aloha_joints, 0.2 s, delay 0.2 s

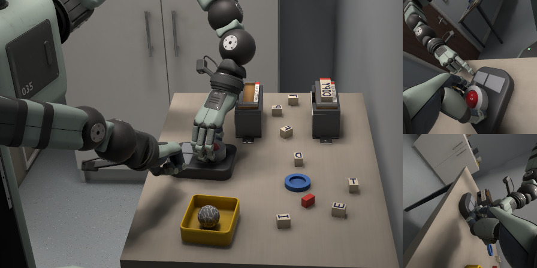R joints 117 44 48 123 13 -4 -106, 430 -55 26, 24 16 -96, 3 99 17, 0, tips 28 66 80, 24 92 102, 5 34 54, -8 32 50. L joints 129 18 27 100 -7 -38 -91, 461 56 42, 0 -1 -100, 18 98 0, 50, tips 12 -8 105, 18 -70 105, 3 -71 106, -11 -65 102. Torso joints 614. Base. Camera 895 -973 716, -35 79 -50, 93 37 -6
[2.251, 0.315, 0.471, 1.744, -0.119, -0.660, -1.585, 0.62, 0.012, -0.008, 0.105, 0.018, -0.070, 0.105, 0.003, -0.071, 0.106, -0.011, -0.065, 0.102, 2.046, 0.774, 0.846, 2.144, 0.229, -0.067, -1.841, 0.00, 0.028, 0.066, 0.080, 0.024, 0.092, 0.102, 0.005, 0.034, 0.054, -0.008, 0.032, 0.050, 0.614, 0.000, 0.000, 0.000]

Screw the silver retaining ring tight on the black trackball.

[2.252, 0.317, 0.471, 1.747, -0.117, -0.657, -1.580, 0.44, 0.014, -0.025, 0.103, 0.018, -0.059, 0.104, 0.004, -0.064, 0.105, -0.011, -0.064, 0.102, 2.045, 0.758, 0.841, 2.142, 0.246, -0.053, -1.837, 0.00, 0.028, 0.066, 0.079, 0.024, 0.085, 0.105, 0.005, 0.033, 0.054, -0.008, 0.032, 0.050, 0.613, 0.000, 0.000, 0.000]
